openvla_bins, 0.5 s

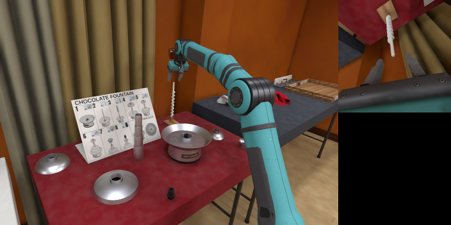R 30 -203 1308, -22 63 75, -93 9 -35, 56. Camera 637, 5 -92 -40

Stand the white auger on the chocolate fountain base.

125 150 145 128 128 128 130
